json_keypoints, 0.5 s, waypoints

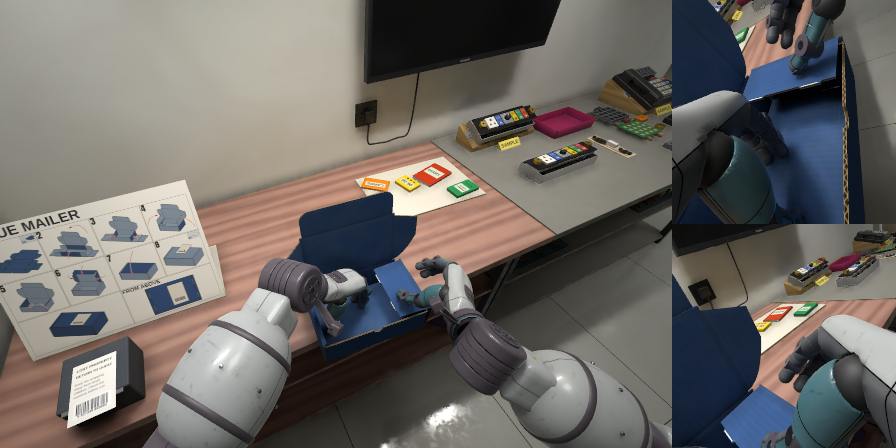R 609 -70 93, 73 26 -62, 41 -91 10, 61, tips 21 18 153, 30 100 154, 6 100 154. L 641 83 22, 0 -1 -100, -41 91 0, 64, tips 21 -19 152, 30 -101 154, 6 -104 154. Base. Camera 276 251 697, 67 -28 -69, -42 -91 -4
{"right": {"points": [520.6, -101.3, 168.3, 592.2, -32.6, 89.3, 625.5, -106.5, 97.3], "thumb": [21.5, 18.3, 153.4], "index": [29.9, 100.2, 154.3], "middle": [5.7, 100.1, 154.3]}, "left": {"points": [641.2, 83.3, 142.1, 623.8, 120.7, 21.9, 658.2, 44.4, 22.3], "thumb": [21.0, -18.6, 152.0], "index": [29.8, -101.3, 154.0], "middle": [5.9, -104.2, 153.6]}, "base": [0.0, 0.0, 0.000]}

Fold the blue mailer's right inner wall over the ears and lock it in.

{"right": {"points": [529.0, -121.6, 142.9, 596.8, -31.3, 85.0, 619.6, -104.6, 55.7], "thumb": [20.6, 18.4, 153.4], "index": [29.9, 99.3, 154.3], "middle": [5.7, 99.1, 154.3]}, "left": {"points": [640.3, 85.0, 125.5, 620.1, 127.6, 5.6, 658.9, 42.3, 5.3], "thumb": [21.8, -11.8, 153.2], "index": [29.7, -104.7, 154.4], "middle": [6.0, -104.9, 154.4]}, "base": [0.0, 0.2, 0.000]}
